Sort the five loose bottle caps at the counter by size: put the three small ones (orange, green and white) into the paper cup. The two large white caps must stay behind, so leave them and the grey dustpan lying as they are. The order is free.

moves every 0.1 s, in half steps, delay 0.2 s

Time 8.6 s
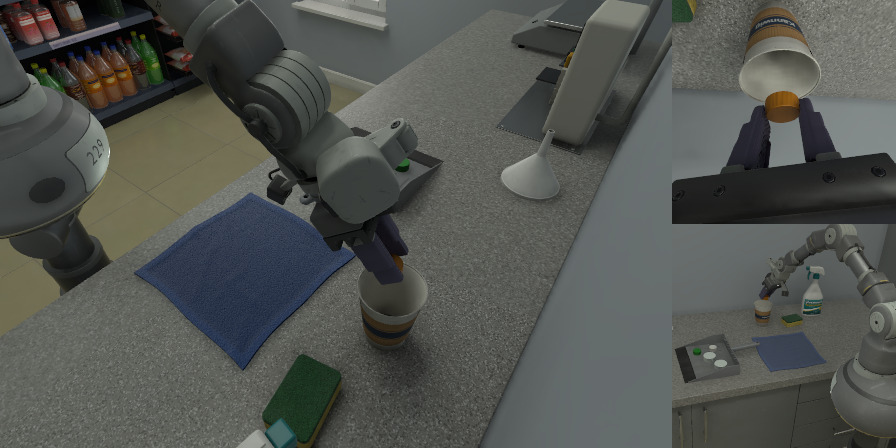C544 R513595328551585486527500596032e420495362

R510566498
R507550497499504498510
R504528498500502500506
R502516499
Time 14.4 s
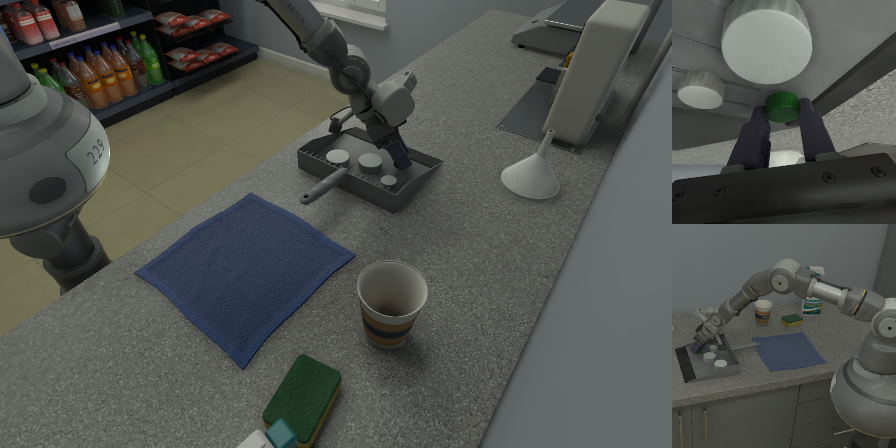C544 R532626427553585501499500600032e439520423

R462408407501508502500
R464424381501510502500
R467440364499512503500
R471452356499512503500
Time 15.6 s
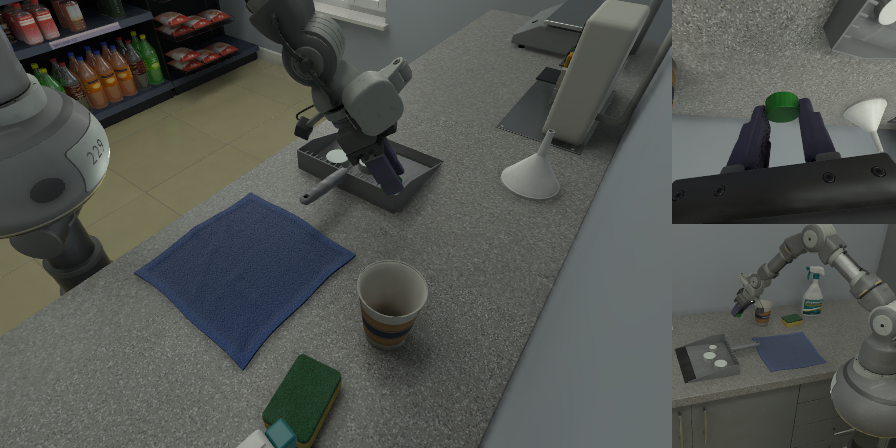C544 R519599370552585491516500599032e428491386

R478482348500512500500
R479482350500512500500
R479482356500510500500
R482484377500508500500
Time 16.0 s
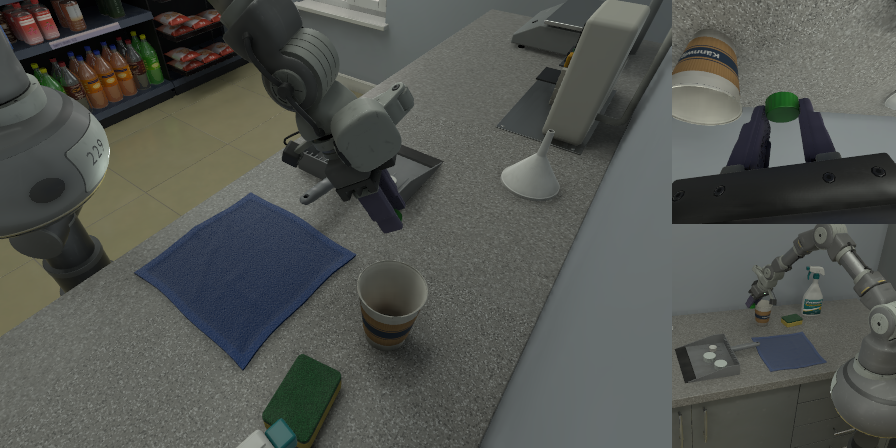C544 R515597346551585488523500597032e424492372

R486488406
R490492441
hold
hold
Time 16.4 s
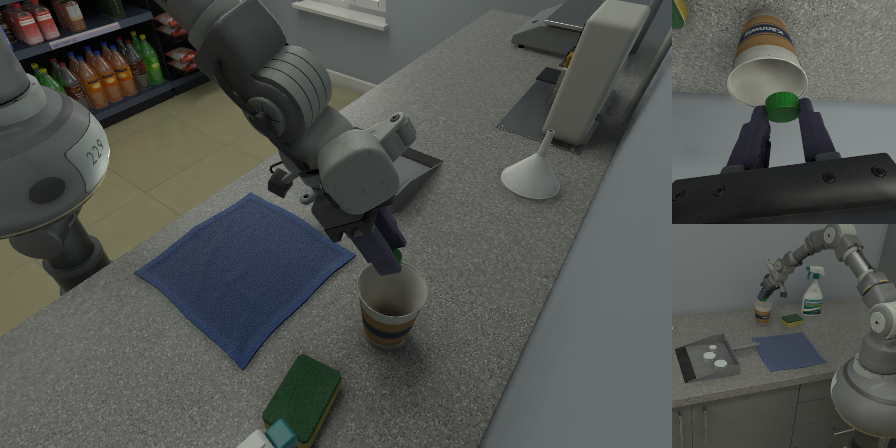C544 R513595330551585487526500597032e421494364

hold
hold
R503518501500504500500
R506538499500506500500
R512562497500506500500
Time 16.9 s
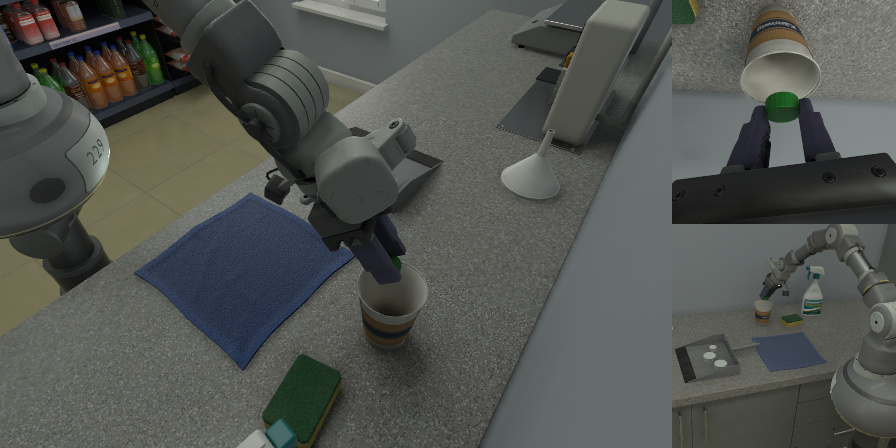C544 R513595328551585486526500597032e420494362

R514574496500506500500
R514566496
R508550499499502498510
R504530500499502498506
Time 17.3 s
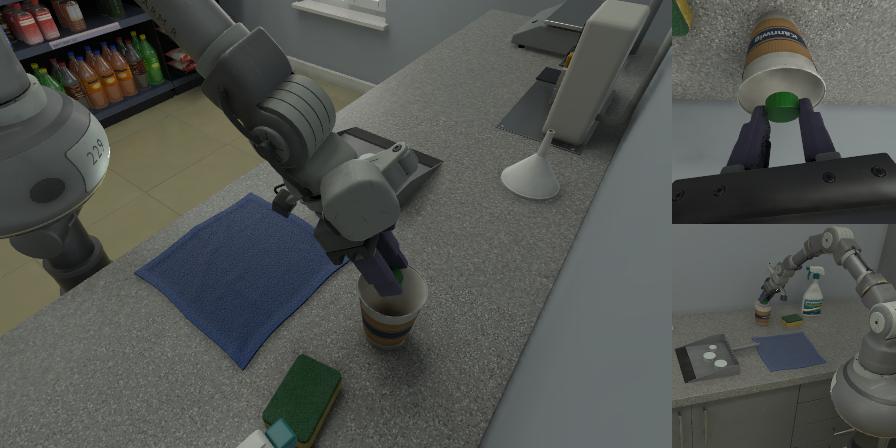C544 R514602328550585485529500596032e423500362

R502516499
hold
hold
hold
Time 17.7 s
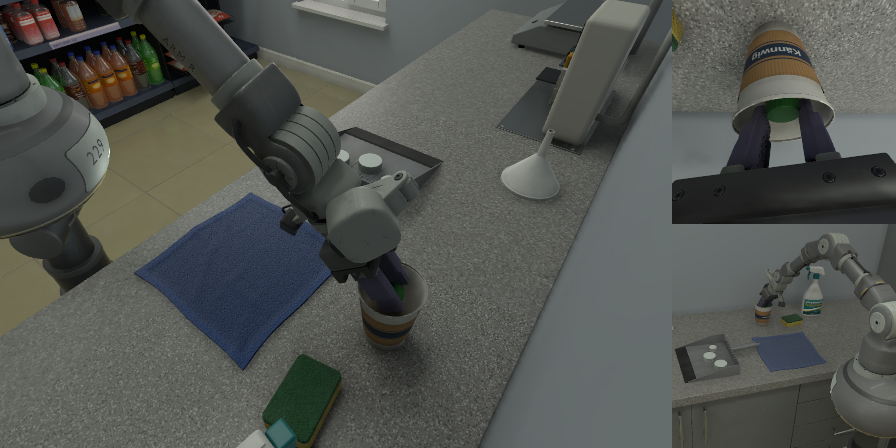C544 R515609327550585484530500595038e425505362

hold
hold
hold
R496482502
R492464506
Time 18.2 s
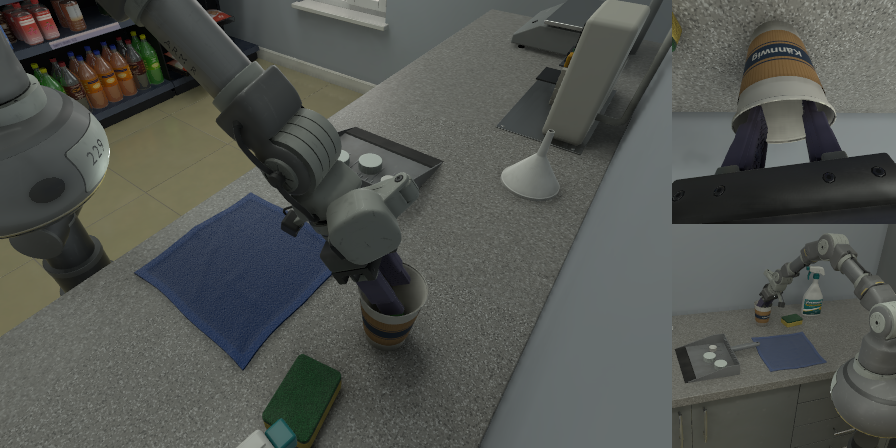C544 R515609327550585484530500595038e425506362

R489440524500502500500
R486428549501504502500
R493442584501506502500
R499464614501508502508
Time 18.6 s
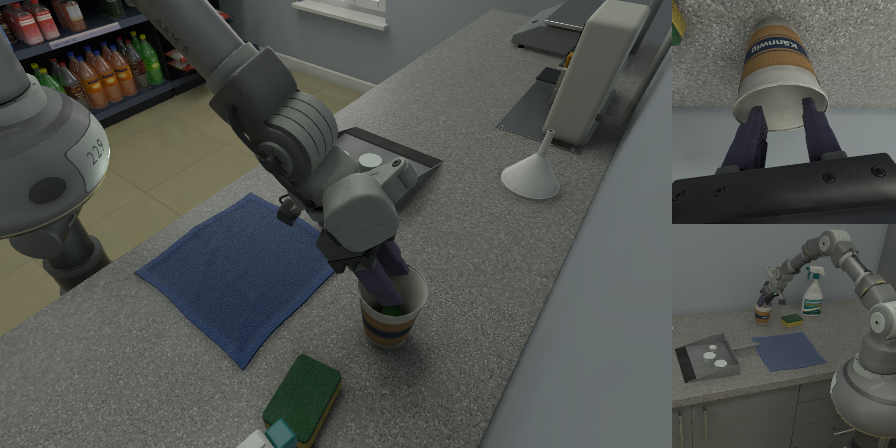C544 R514604329551585484531500595038e424502363

R505492633501510502500
R508506640498512501500
R509516642498514501500
R509520642498516501500
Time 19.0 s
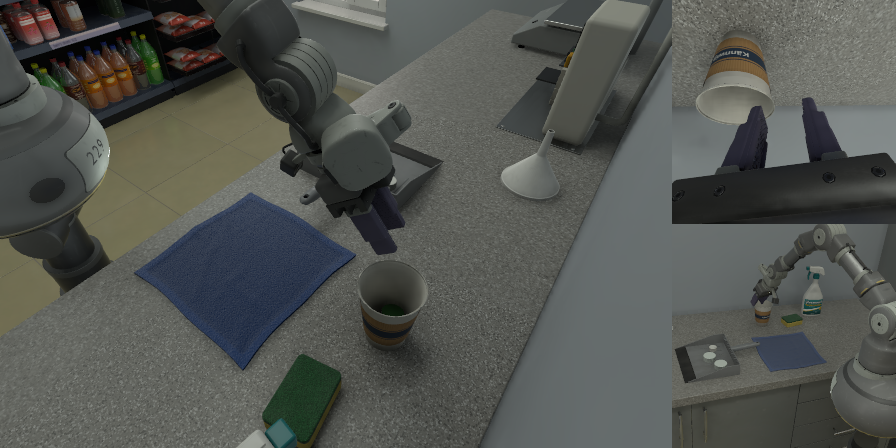C544 R514598346549585482535499594038e426492376

R509524642500516500500
R511526641500516500500
R510526639500516500500
R510528639499516503500
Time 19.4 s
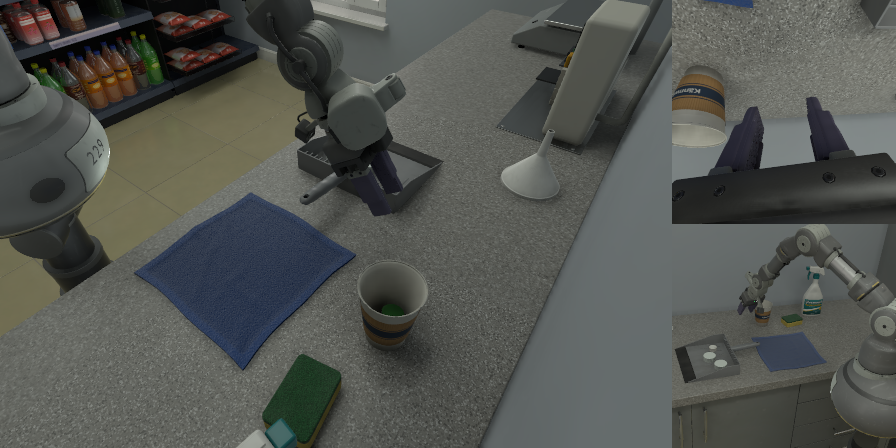C544 R516602368548585478542500591046e431492398

R511530641499514503500
R511530641498514501500
R512528639500512500500
R509528633500512500500
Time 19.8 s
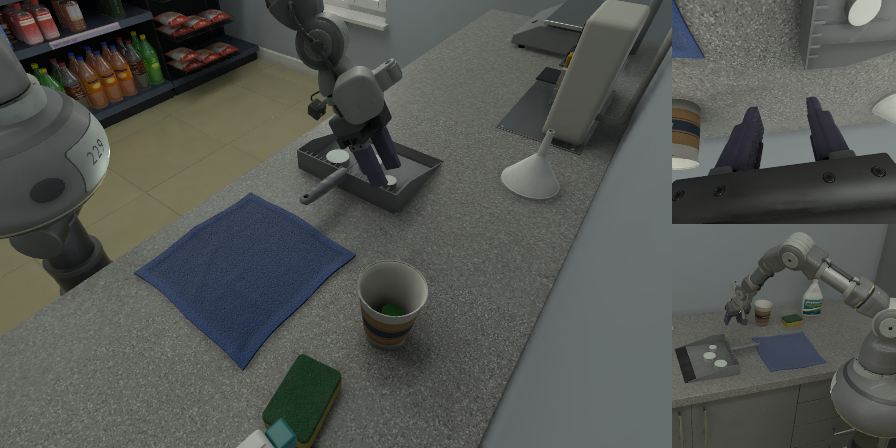C544 R518606389545586475549500587046e432497421

R509522612
R506518585500506500500
R502510551
hold
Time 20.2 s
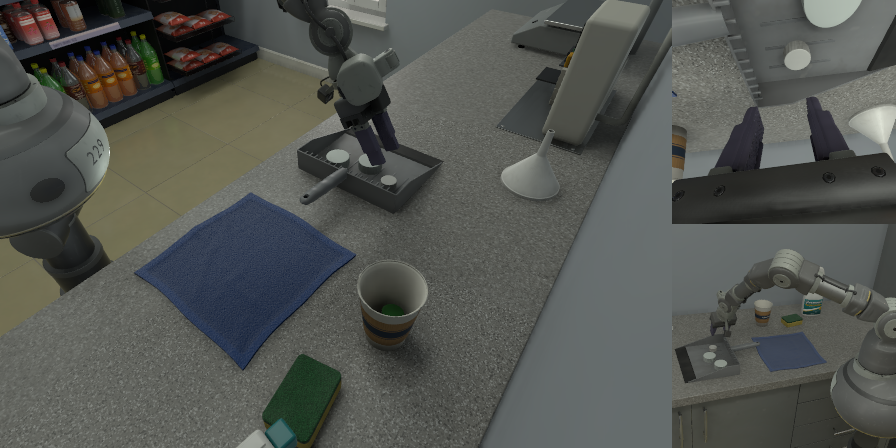C544 R519610409543586472554500584046e430506439

hold
R501500502
hold
hold
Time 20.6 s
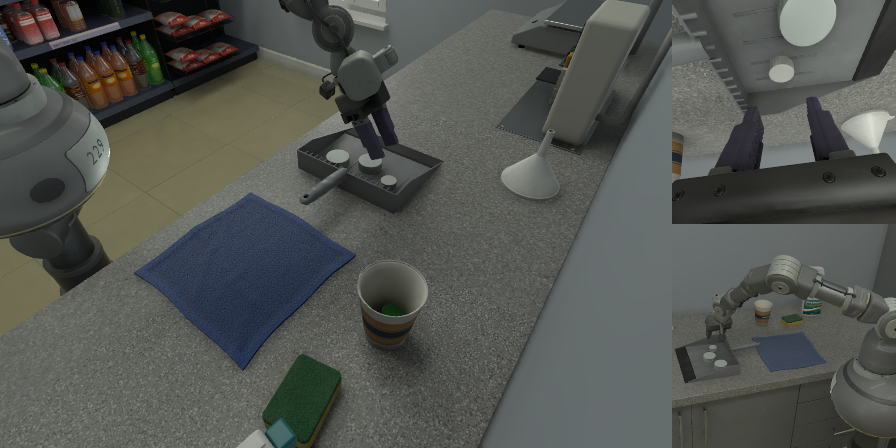C544 R520611414543586472555500583046e429509444

R503514497
R507532495
R511558491
R517574488
R517576488
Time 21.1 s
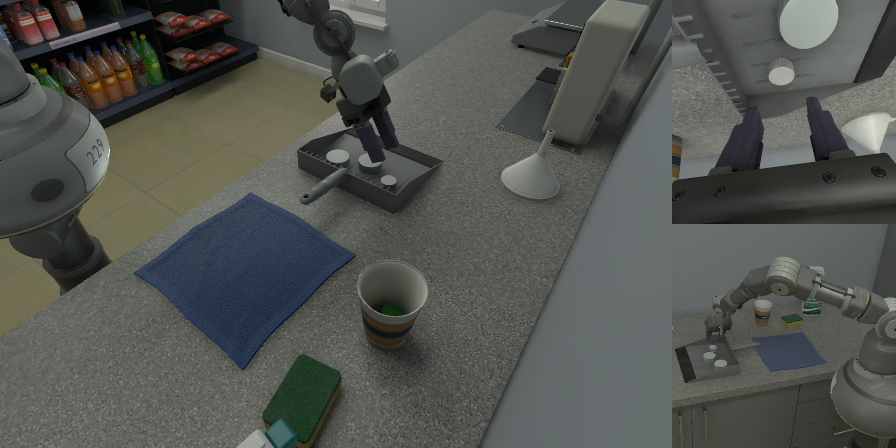C544 R520614413543586472555500583046e430510444

R515568489499500498495
R512550493
R507534495
R504520498
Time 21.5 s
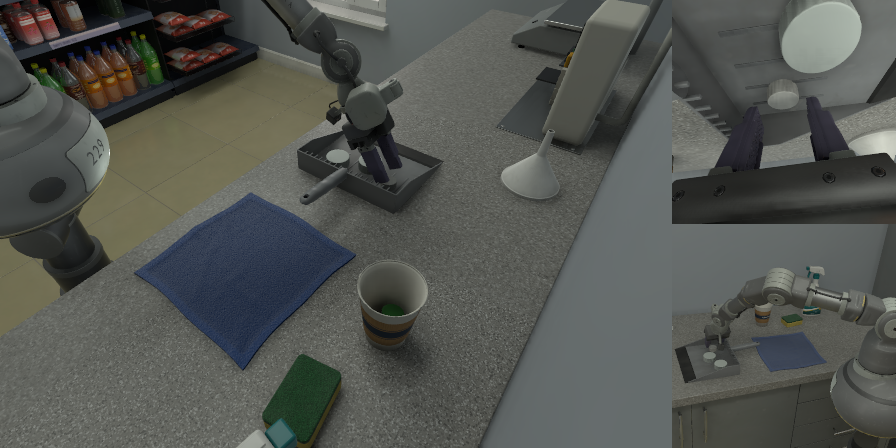C544 R523625412543586471556500583046e433520442

R502508499500500500495
hold
R499500498500500500495
hold
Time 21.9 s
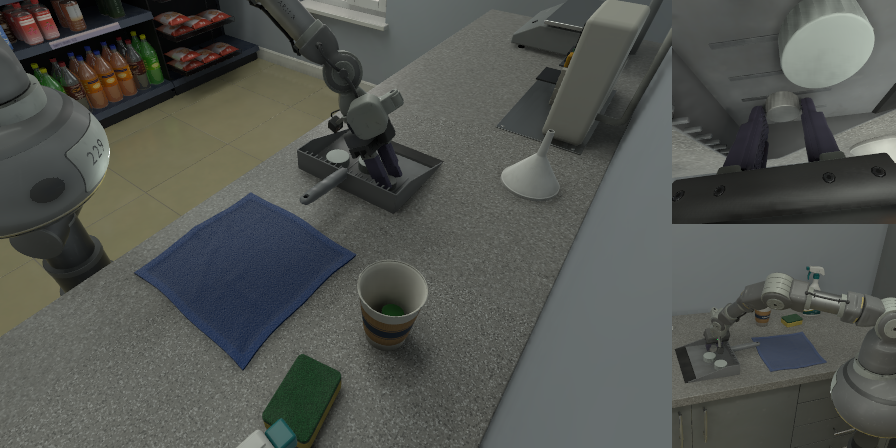C544 R524629411543586471556500583036e434525442

R499500498500500500495
hold
hold
R494482502
R491460504
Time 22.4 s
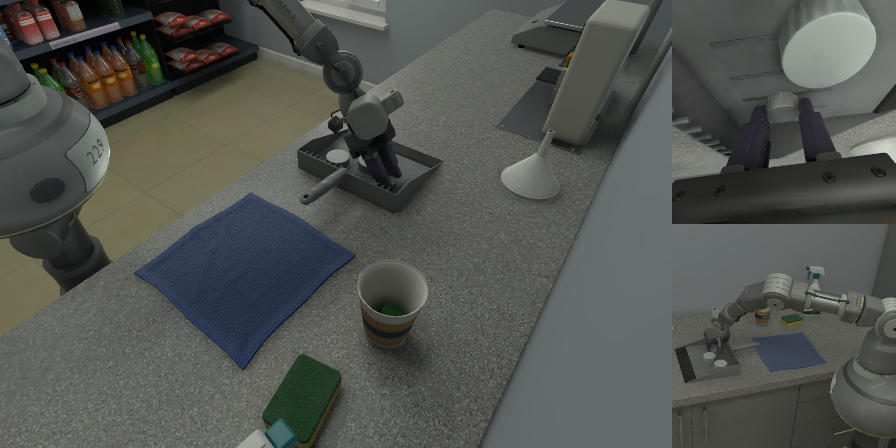C544 R524629411543586471555500583032e434525441

R482426499
R477402486
R473396453500498500500
R473404418
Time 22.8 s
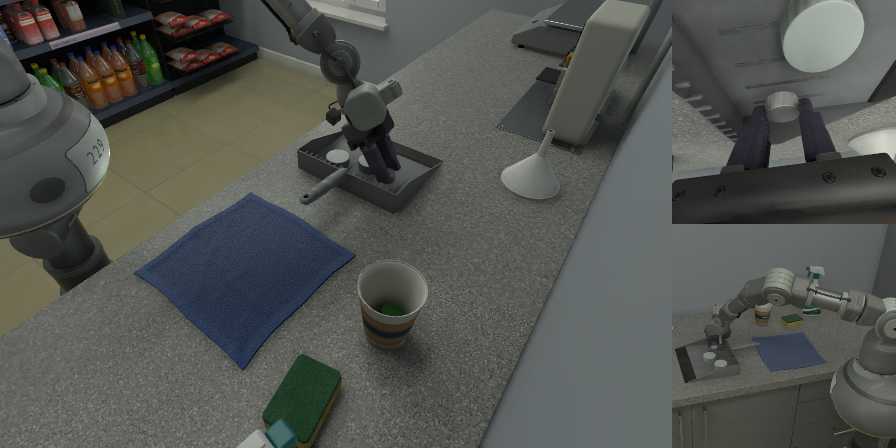C544 R522620411543585471555500583032e432516442

R477422386
R481436369
R484450361500498500500
R484458357
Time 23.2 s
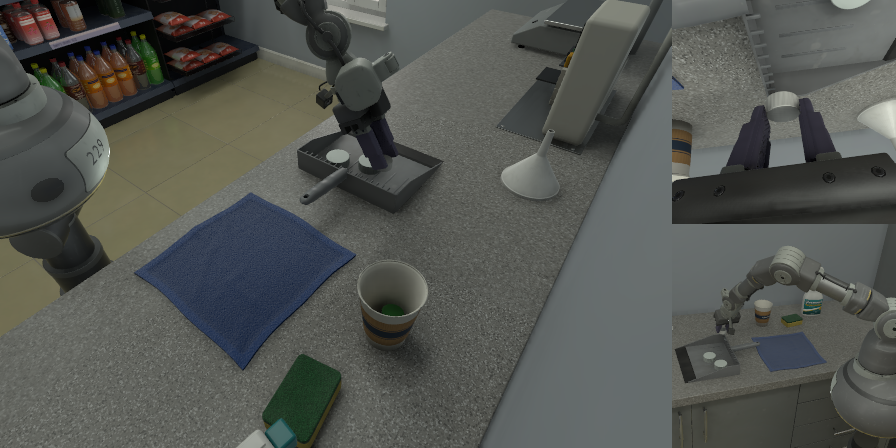C544 R518608399544585471555500584032e431504436

R486466356
R487470353500498500500
R489474352
R491476352500498500500
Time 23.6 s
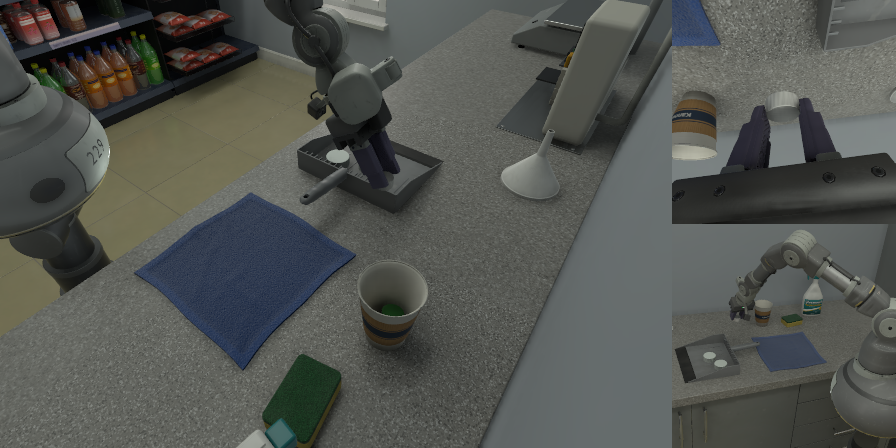C544 R516602377544585472554500584032e432496419

R491476352
R491478352499498498500
R489478352
R489480359499498498500
